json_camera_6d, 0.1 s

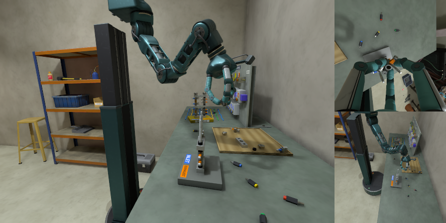R 184 -39 520, -1 98 -22, -86 -12 -50, 19, tips 0 -19 153, 15 9 152, -15 9 152. Base. Camera 342, -3 -98 -20
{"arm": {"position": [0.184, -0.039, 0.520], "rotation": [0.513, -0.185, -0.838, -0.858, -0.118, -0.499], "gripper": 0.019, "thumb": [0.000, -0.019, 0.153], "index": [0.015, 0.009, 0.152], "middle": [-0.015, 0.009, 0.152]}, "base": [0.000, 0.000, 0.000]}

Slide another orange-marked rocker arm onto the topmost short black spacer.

{"arm": {"position": [0.154, -0.048, 0.514], "rotation": [0.268, -0.075, -0.960, -0.963, -0.049, -0.265], "gripper": 0.005, "thumb": [0.000, -0.016, 0.152], "index": [0.013, 0.007, 0.152], "middle": [-0.013, 0.007, 0.152]}, "base": [0.000, 0.000, 0.000]}
